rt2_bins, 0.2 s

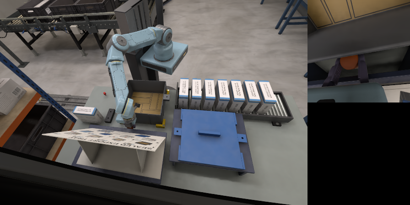R 199 -630 80, 2 -4 -100, 93 36 0, 37. Base. Camera 569 -849 813, -38 46 -80, 85 51 -12

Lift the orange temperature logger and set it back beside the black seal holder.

0 129 132 130 135 131 128 254 128 128 128
